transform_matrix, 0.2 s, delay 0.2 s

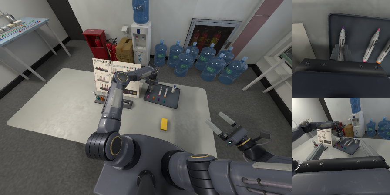R 313 -280 287, 73 68 -11, 64 -73 -24, 110. L 641 114 24, -5 1 -100, -7 -100 0, 14. Base. Head 14 56. Camera 42 16 760, 54 14 -83, 24 -97 0
right matrix: 0.247 0.642 0.726 0.313 -0.105 -0.727 0.679 -0.280 0.963 -0.244 -0.112 0.287; gripper: 0.110
left matrix: 0.996 -0.067 -0.051 0.641 -0.067 -0.998 0.007 0.114 -0.051 -0.004 -0.999 0.024; gripper: 0.014
base: 0.000 0.000 0.000
head: 0.245 0.977

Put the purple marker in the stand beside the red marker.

right matrix: 0.245 0.643 0.726 0.313 -0.104 -0.727 0.679 -0.280 0.964 -0.242 -0.111 0.287
left matrix: 0.993 -0.034 0.110 0.598 -0.036 -0.999 0.023 0.119 0.109 -0.026 -0.994 0.087; gripper: 0.000
head: 0.243 0.977
